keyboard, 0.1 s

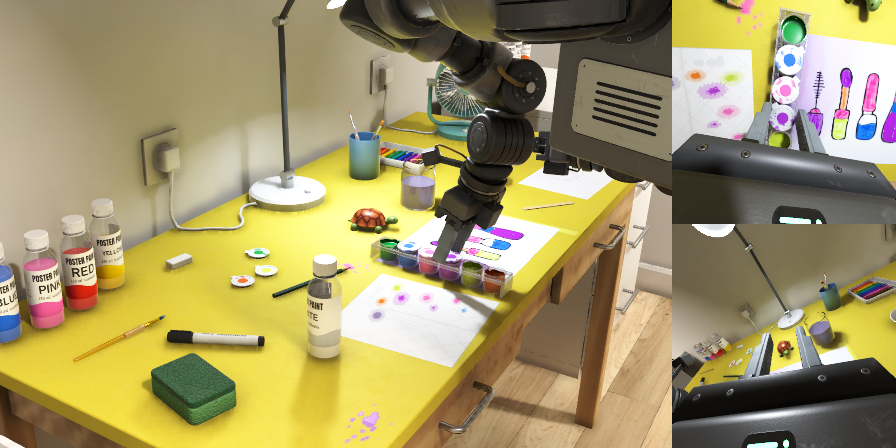R 287 423 1337, -88 7 47, 47 29 84, 33. L 183 547 1170, -26 94 22, 65 0 76, 35. Camera 591, 0 40 92, 100 -1 0

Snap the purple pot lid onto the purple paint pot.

L> z10
